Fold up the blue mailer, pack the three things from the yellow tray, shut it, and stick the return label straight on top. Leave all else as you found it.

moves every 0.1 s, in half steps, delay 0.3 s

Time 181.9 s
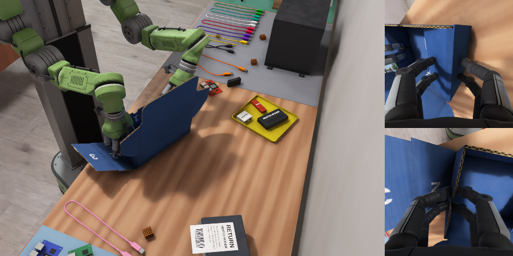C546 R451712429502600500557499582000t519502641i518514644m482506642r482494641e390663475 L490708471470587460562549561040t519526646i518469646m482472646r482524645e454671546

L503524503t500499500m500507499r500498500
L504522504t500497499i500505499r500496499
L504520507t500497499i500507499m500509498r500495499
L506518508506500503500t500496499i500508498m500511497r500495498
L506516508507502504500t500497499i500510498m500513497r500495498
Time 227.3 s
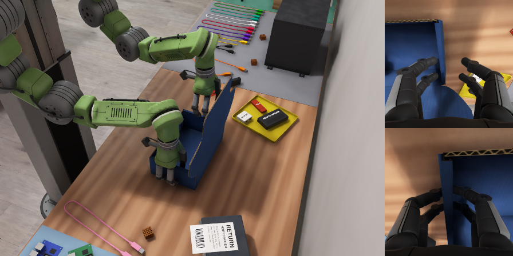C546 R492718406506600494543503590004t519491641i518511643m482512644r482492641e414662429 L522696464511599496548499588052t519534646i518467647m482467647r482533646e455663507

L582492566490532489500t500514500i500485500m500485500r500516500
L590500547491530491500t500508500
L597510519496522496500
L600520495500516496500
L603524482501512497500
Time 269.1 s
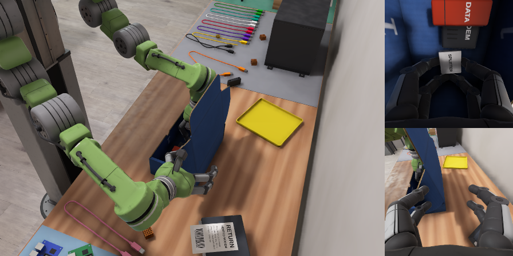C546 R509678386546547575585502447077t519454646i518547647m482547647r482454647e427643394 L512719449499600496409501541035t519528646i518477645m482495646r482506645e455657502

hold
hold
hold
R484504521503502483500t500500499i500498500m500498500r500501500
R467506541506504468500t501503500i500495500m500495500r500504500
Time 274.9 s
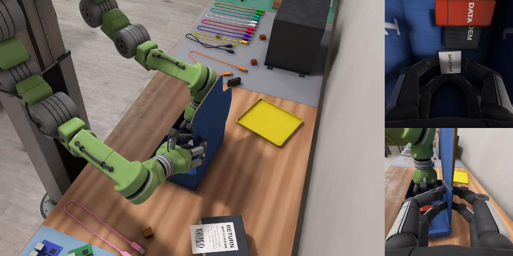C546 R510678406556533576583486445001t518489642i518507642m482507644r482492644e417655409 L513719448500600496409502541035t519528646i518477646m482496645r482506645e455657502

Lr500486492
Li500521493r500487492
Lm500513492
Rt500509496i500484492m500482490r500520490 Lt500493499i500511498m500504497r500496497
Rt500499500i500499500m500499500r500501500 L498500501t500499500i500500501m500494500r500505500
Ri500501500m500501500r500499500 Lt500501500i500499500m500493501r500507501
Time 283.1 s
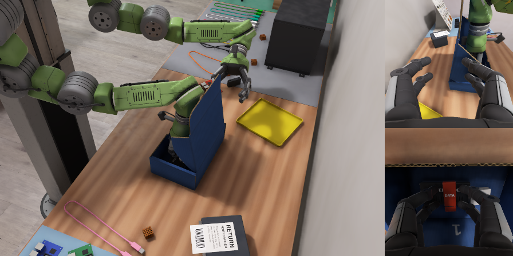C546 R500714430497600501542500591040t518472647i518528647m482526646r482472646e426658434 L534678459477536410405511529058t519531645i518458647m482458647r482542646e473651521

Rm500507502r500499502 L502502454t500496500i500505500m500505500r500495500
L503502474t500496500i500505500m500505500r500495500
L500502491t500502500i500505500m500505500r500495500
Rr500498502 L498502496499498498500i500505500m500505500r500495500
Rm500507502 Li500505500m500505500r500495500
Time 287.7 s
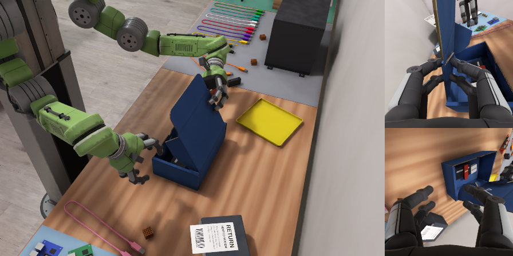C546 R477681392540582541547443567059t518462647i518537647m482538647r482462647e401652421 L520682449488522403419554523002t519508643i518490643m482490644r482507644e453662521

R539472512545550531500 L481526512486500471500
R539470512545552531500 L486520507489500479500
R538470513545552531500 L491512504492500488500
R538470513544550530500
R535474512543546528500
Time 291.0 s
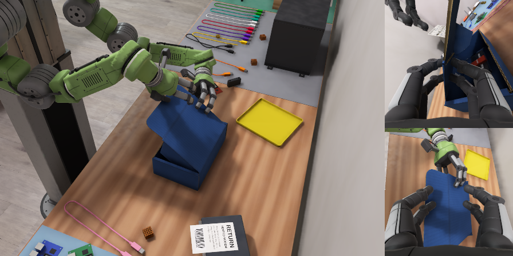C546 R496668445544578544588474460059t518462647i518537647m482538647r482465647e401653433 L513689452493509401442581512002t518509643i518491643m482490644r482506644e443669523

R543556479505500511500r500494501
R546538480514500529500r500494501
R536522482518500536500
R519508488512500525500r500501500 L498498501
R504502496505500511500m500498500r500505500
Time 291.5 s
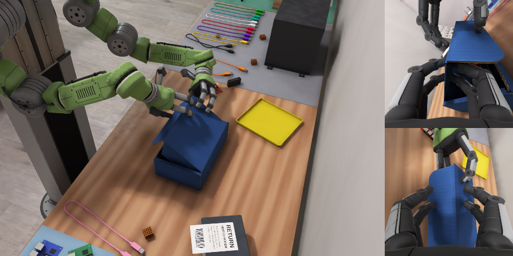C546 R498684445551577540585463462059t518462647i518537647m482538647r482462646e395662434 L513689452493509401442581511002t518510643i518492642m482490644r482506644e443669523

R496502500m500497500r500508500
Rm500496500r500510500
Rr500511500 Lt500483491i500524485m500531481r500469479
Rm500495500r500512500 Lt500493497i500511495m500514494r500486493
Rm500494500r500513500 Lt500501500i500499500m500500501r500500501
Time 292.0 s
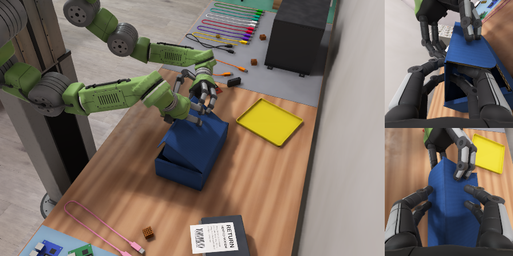C546 R503687443536581547590483460059t518462647i518537647m482540647r482454647e408657431 L514689452493509401442580512002t518510643i518492643m482490644r482506644e442669523

Rr500514499 Lt500501500m500499500r500501500
Rm500493500r500514499 Lt500501500i500499500m500498500r500501500
Rm500492500r500515499 Lt500501499i500498499m500498499r500501499
Rm500491500r500516499 Lt500504500i500496500m500495500r500504500
Rr500516498 Lt500512502i500489502m500490501r500515501
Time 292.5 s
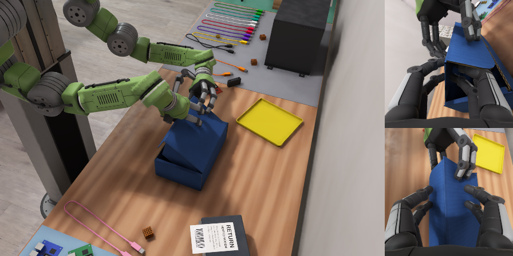C546 R503687443536581546590483460059t518462647i518537647m482541647r482457647e408657431 L514689452493509401442580511006t518512644i518490644m482489645r482508645e443669523

Rm500489500r500517498 Lt501515503i500489503m500490502r500518501
Rm500489499 Lt501515502i500491503m500492502r500513501
Rm500488499r500518498 Lt501510501i500494501r500505500
Rm500487499r500518498 Lt500507501i500497501r500500501
Rr500519497 Lt500503500
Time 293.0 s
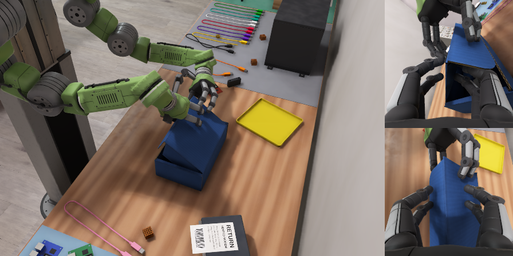C546 R503687443537581546590482460059t518462647i518537647m482541647r482459647e408657431 L514689452493508401442581511026t518523646i518481645m482480645r482521646e443669523

Rm500486499r500520497 Lt500501500i500499500m500499500
Rm500486498 Lt500499500r500499500
Rm500485498r500520497 Lt500498500
Rr500521497 L496500502t500501500i500501500m500502500r500498500
Rm500484498 L504502518501498502500t500494498i500509498m500510497r500490497
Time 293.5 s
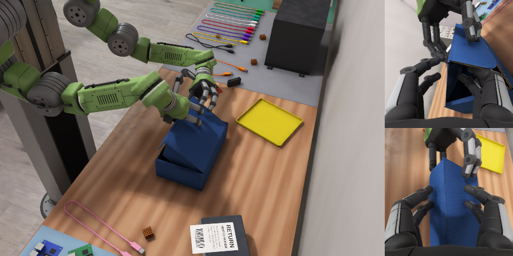C546 R503687443536581546590483460059t518462647i518537647m482541647r482459647e408657431 L514689452493508401442581511041t519532647i518475646m482475647r482526647e443669523

Rm500483498r500522496 L513502536502494504500
L520502548502494504500t500493499i500508498m500508498r500492498
L523502551501494502500t500495499i500505499m500504499r500495499
Rm500483497r500512497 L530500561t500498501i500492502m500491502r500509502
R498502501500500500500m500482497r500511498 L537494571501496502500
R496512502496498491500r500509498 L542490575i500491502m500491502r500509502
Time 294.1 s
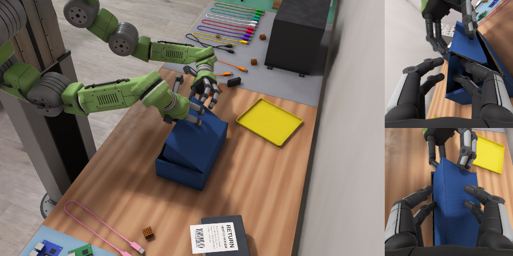C546 R503687443537581546590482460059t518462647i518537647m482540647r482469646e408657431 L517689460496509400440580510025t518526645i518484644m482485644r482516644e445669525

R494524505491496478500r500508499 L538490573
R488532508488496472500r500507499 L525490550
R487532506488498472500r500506499
R490522503492498479500r500506499
Rr500505499 L498500496
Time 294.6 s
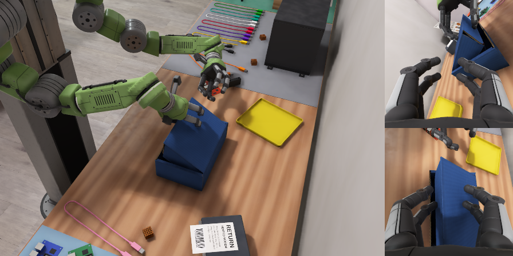C546 R503689443543579544588474461059t518462647i518537647m482536646r482468646e404660432 L527688477498509400439579508033t518525646i518476647m482476646r482525646e453667528

Rm500488499
Rm500490499r500505500
Rm500491499r500505500
Rm500493499r500505500
Rm500494499 L496496500
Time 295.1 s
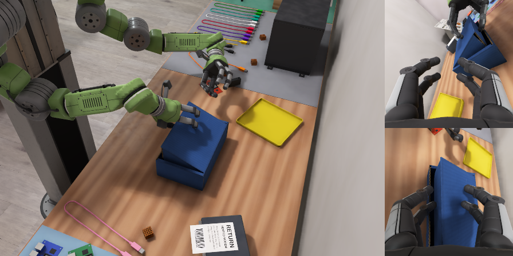C546 R502693444553575540584459465059t518462647i518537647m482533646r482465646e395665434 L528688479498509400439579509034t518525646i518475647m482475646r482525647e455667529

Rm500495499 L494496501
Rm500496499r500505499
hold
Rm500497500 L497498499
Rm500497500
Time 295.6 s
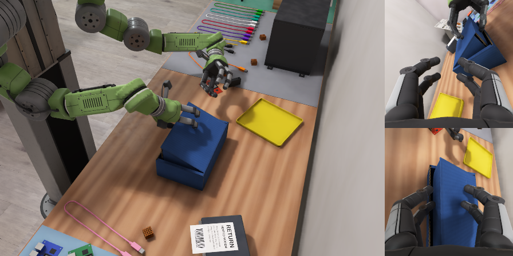C546 R502693444553575540584459465059t518462647i518537647m482533646r482463647e395665434 L527687479498509400439579508034t518525646i518475647m482475646r482525647e454667529

Rm500498500
hold
Rm500498500
Rr500504500
hold
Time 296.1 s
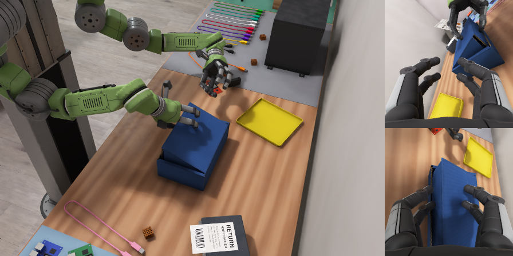C546 R502694444553575540584459465059t518462647i518537647m482535647r482463646e395665434 L527687479498509400439579509034t518525646i518475647m482475646r482525647e454667529

R500502500504500507500
R502504499509498518500m500498500
R504506500511498526500r500503500
R504508500512498530500
R500510500512500530500m500499500r500502500
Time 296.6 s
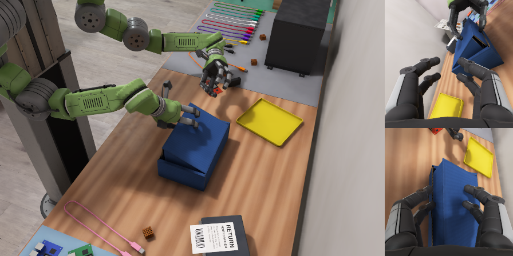C546 R502694444550576541586463464059t518462647i518537647m482536647r482464647e398664434 L527687479498509400439579508034t518525646i518475647m482475646r482525647e454667529

R497510499512500528500r500501500
R497512499512500528500m500500499
R500514500512500530500r500499500
R498510501509500522500r500498500
R497504499m500499500
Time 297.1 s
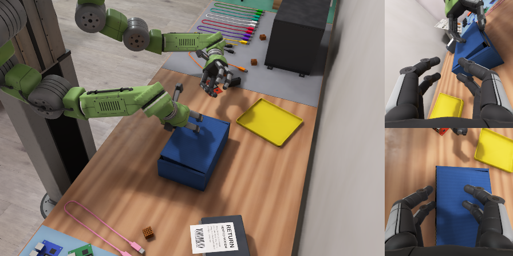C546 R502696444531581549592487462059t518462647i518537647m482537647r482465647e408659431 L528687479498509400439579509034t518525646i518475647m482475646r482525647e454667529

Rr500498500
Rm500499501
Rt500501500i500499500m500499501r500501500
R494480492t500506500i500494500m500494501r500507500
R492444479500500500500t500512500i500488500m500488501r500512500
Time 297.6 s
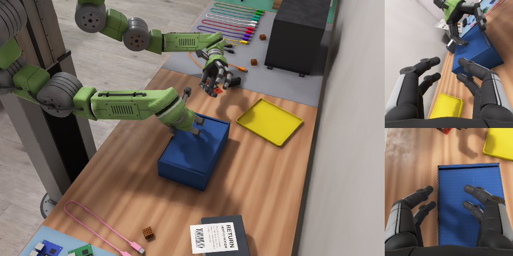C546 R502698444520582554593503462059t518462647i518537647m482537645r482463647e415655429 L527687479498509400439579508034t518525646i518475647m482475646r482525647e454667529

R489434452496498491500t500512500i500488500m500488501r500512500
R482458419492498484500t500513500i500487500m500488500r500512500
R479482399491496478500t500505499i500493499m500494499r500506499
R480494392489496474500t500515495i500479493m500479493r500521493
R479498390488496475500t500502500i500497500m500496500r500503500
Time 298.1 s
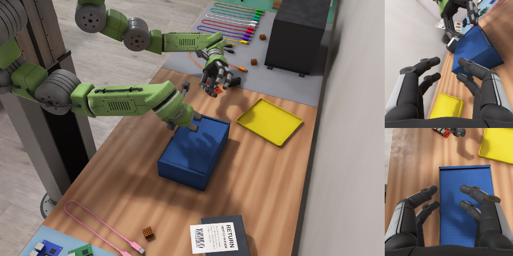C546 R501689439521582553593500463039t518473647i518528647m482528647r482473647e415652428 L528687479498509400439579509034t518525646i518475647m482475646r482525647e454667529

R480500392486498476500t500508498i500489497m500489497r500511497e486520476 Le502498499
R482500391488498475500t500495502i500507503m500506503r500493503e490522471 Le502496499
R482500391488498475500
R482498391488496475500
R480500392488496475500m500503501
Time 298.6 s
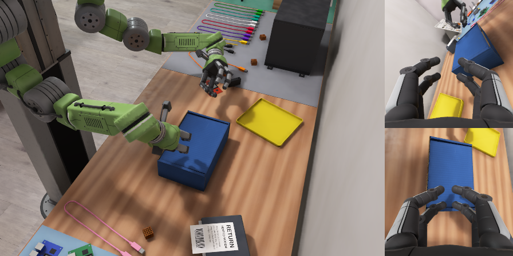C546 R496687411538581546591476467013t518485645i518513645m482514645r482487645e409655422 L527687479498509400439579509034t518525646i518475647m482475646r482525647e454666529

R479500390486498476500
R480500392486498476500
R480500392488498475500
R482500391488498475500
R486506395485498470500
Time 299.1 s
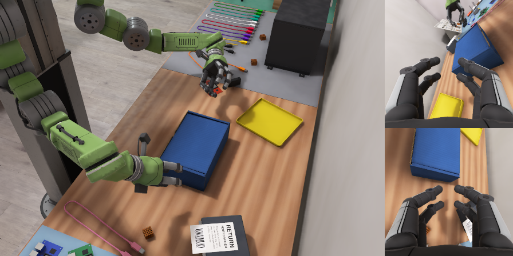C546 R492687381554574539584453473022t518481646i518519647m482518647r482482646e407658412 L527687479498509400439579509034t518525646i518475647m482475646r482525647e454666529

R494518402480496461500
R506534426475494450500
R522550458472494443500
R531558487471494441500
R535558503472496443500
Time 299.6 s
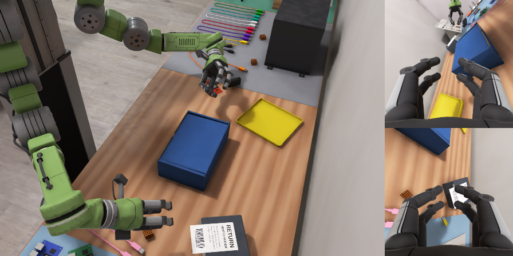C546 R489689350575558532565425486022t518481646i518519647m482519647r482482646e406661397 L527687479498509400439579509034t518525646i518475647m482475646r482525647e454666529

R526544507480498459500
R512522505
hold
R500500504
hold
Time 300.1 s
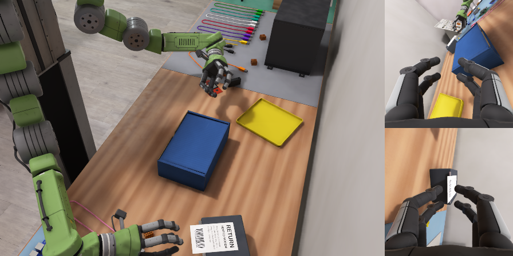C546 R496701346592528527527404507022t518481646i518519647m482519647r482481646e405670398 L527687479498509400439579509034t518525646i518475647m482475646r482525647e454666529

hold
R499498503
hold
R499498503499500498500
R499496503
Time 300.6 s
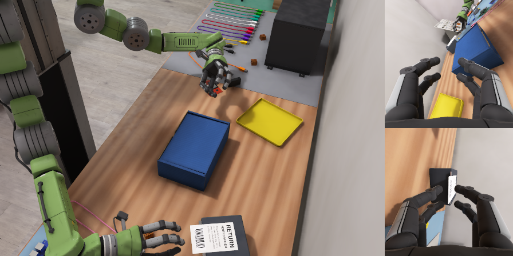C546 R497701347593527526526404507022t518481646i518519647m482519647r482481646e405670398 L527687479498509400439579509034t518525646i518475647m482475646r482525647e454666529

R499496503
hold
hold
R504500503i500499500m500499500
R521506507t500501500i500497499m500497499r500503499
R539514512t500505498i500492497m500492497r500508497
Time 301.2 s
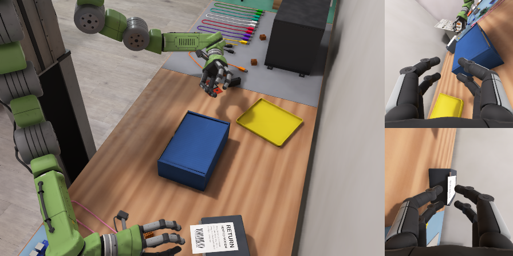C546 R497701347593526526525403508022t518481646i518519647m482519647r482481646e405670398 L527687479498509400439579509034t518525646i518475647m482475646r482525647e454666529

R546512511t500501500i500498500m500498500r500502500
R541504506500500500500i500502501m500503501r500498501
R522500505
R506498504r500497501
Rm500501500
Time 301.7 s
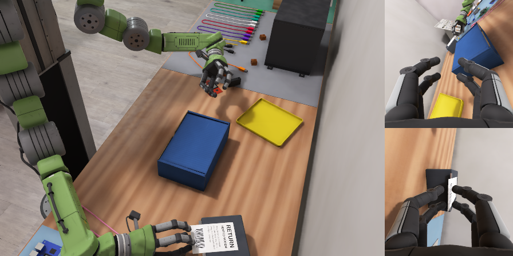C546 R505704348593526527525403508015t518483646i518514645m482514646r482486645e408670397 L527687479498509400439579509034t518525646i518475647m482475646r482525647e454666529

Ri500501500
hold
hold
hold
R497500499
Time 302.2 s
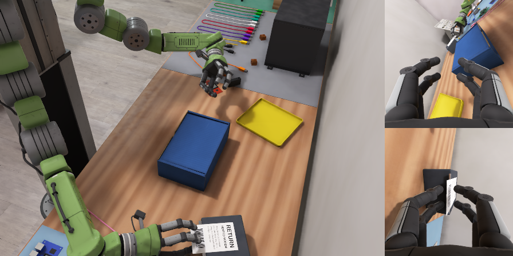C546 R507704349593526527525403507020t518482646i518518646m482518646r482482647e410669396 L527687479498509400439579509034t518525646i518475647m482475646r482525647e454666529

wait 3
Rt500504500i500495500m500495500r500505500 Lt500506500i500494500m500494500r500506500
Lt500512500i500488500m500488500r500512500
Rt500504500r500505500 Lt500512500m500488500r500512500
Rt500504500i500495500m500495500r500505500 Lt500507500i500492500
Rt500504500i500495500m500495500r500505500
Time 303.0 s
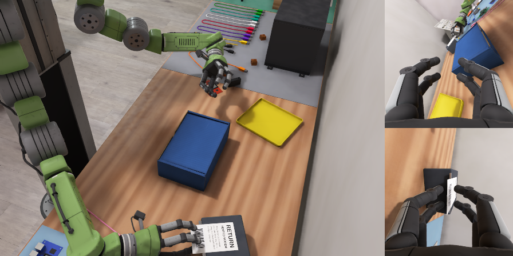C546 R507704349593526527525403507016t518484646i518516647m482516647r482484647e410669396 L527687479498509400439579509040t518528646i518472647m482472646r482528647e454666529

Rt500504500i500495500m500495500r500506500 Lr500501500
Rt500504500i500495500m500495500r500506500
Rt500504500i500495500m500495500r500505500
Rt500504500i500496500m500496500
Rt500504498i500493497m500492497r500509496
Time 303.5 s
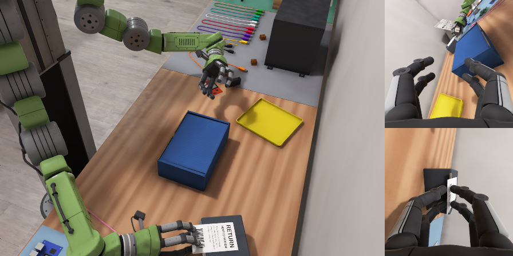C546 R507704349593526527525403507002t518490646i518509647m482509647r482492647e410669396 L527687479498509400439579509059t518537646i518463647m482463646r482537647e454666529

Rt500515491i500476486m500476486r500525485
Rt500525484i500463474m500464474r500537473
Rt500528481i500460469m500460469r500540468
Rt500526482i500461470m500461470r500540469 L498498501
Rt500525483m500462471
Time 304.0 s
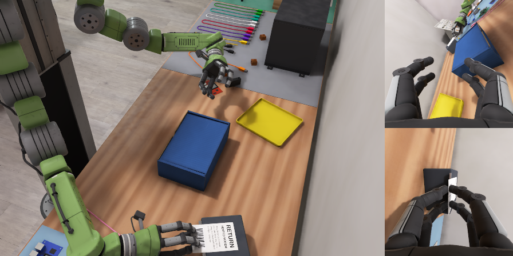C546 R507704349593526527525403507000t518493646i518506647m482506647r482495647e410669396 L527687479498509400439579509059t518537646i518462647m482463646r482537647e454666529

hold
Rt500525484
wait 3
R496488500
R496470500
R499452507
R504442521501504502500
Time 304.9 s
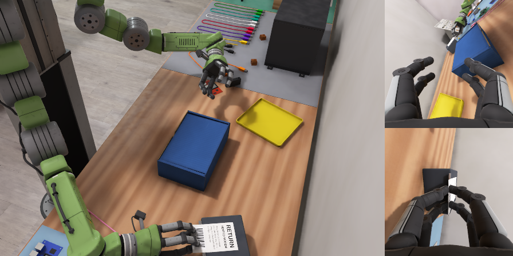C546 R508704349593526527525403507000t518495645i518505646m482505646r482495646e410669396 L527687479498509400439579509059t518537646i518462647m482463646r482537647e454666529

R515452548502512504500
R527470581501518506500
R533482602502522508500
R535486606502526508500
R535488606502526508500
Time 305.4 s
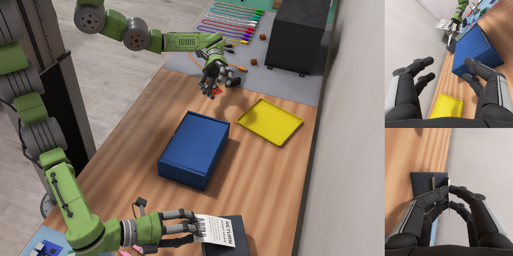C546 R510693355594528521528404505000t518495645i518505646m482505646r482495646e406672408 L527687479498509400439579509059t518537646i518462647m482463646r482537647e454666529

R534490604502526508500
R531492603500524509500 L502496490511498504500
R527492605500524509500 L511492472529494513500
R514490605502522508500 L516488461543490519500
R497492606502518508500 L518488455546486522500
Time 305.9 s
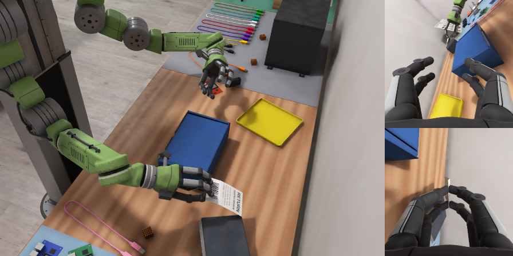C546 R519690380593536502536407497000t518495645i518505646m482505646r482495646e399674426 L527687479498509400439579508059t518537646i518462647m482463646r482537647e454666529

R476492601501512506500 L518486455546486522500
R456494596503508505500 L520486454548488521500
R442498589504504507500 L520486454548488521500
R434500584504502507500 L520488454548486521500
R430502579503500505500 L522488454548486521500
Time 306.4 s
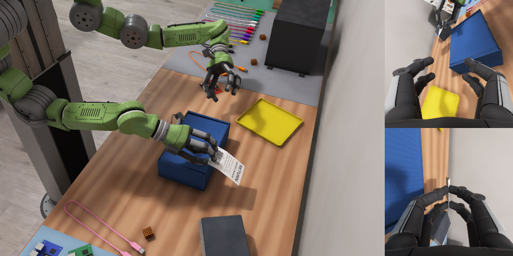C546 R520688408589543486542410490000t518495645i518505646m482505646r482495646e390672435 L532686470502543410426561528059t518537646i518462647m482463646r482537647e454661525

R429502578503500505500 L522488454548486521500
R443514562503500505500 L522488454546486520500
R468532534 L520490454546488520500
R487538513 L514492466537490515500
R496520504 L507494483
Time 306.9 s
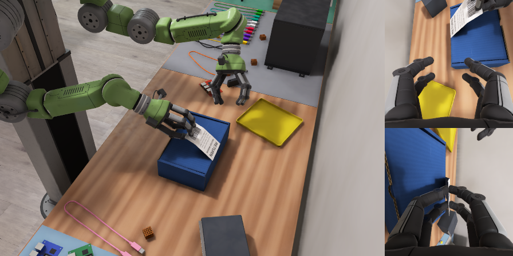C546 R502688433586548485546412486000t518495645i518505646m482505646r482495646e371669435 L539684457498580440412527539059t518537646i518462647m482463646r482537647e469647513

hold
hold
L495496503500500500500
hold
hold
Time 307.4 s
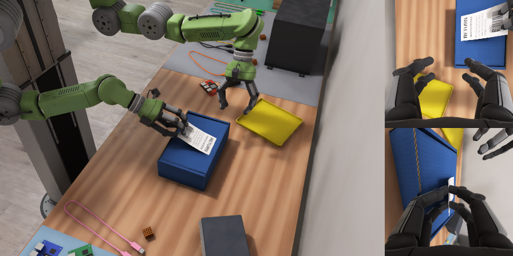C546 R499693435586549485547413486000t518495645i518505646m482505646r482495646e369669434 L542683452493590457408511537059t518537646i518462647m482462646r482537647e475640507

hold
hold
R497500499 L499498503
L499498503
R498500501
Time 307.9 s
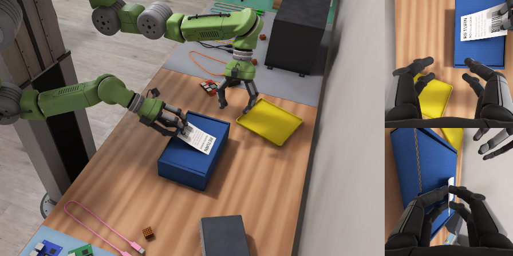C546 R499693435586549485547413486000t518495645i518505646m482505646r482495646e369669434 L541683452493590458408510538059t518537646i518462647m482462646r482537647e475640507

hold
hold
R498498501498502501500 L482508464513498494500
R499498503 L465516430528498488500
R499498503500504500500 L454522411535498485500
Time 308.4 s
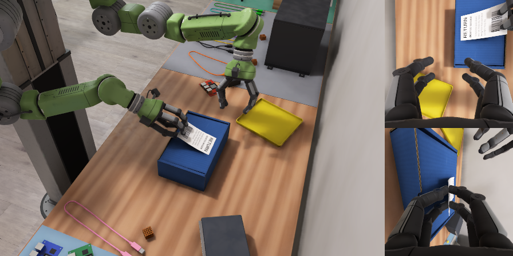C546 R499694435586549485547413486000t518495645i518505646m482505646r482495646e369670434 L542683452493590458408510537059t518537646i518462647m482462646r482537647e475640507

L454522407537496484500
L455524409537496484500
R499498503 L459528418533496486500
R500498504500502500500 L473542446522498489500
L486550476510498493500
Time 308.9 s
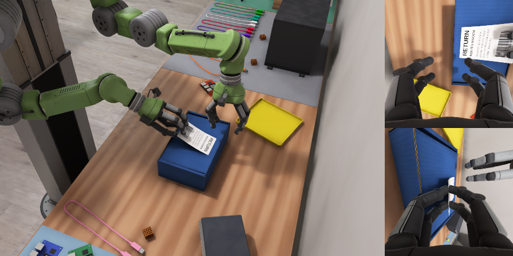C546 R499694435585549483547413485000t518495645i518505646m482505646r482495646e370670434 L532690431505599486408510538059t518537646i518462647m482462646r482537647e471639489

R499498503500500500500 L494544496
L496528502
L496526506
L496532506
L497534504500500500500t500499501
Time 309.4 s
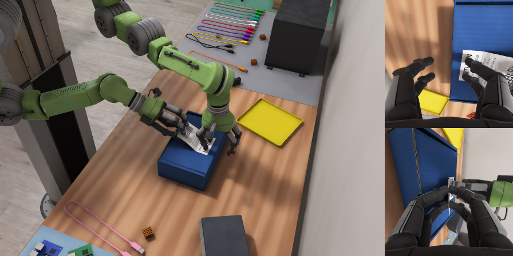C546 R500694435585550482547413484000t518495645i518505646m482505646r482495646e371670434 L528699423510599497408511538060t518539646i518462647m482462646r482537646e469640482

hold
R499496503t500524485r500540468 L498532505r500502502
Lt500500502
R502500499500500500500
Lr500503502
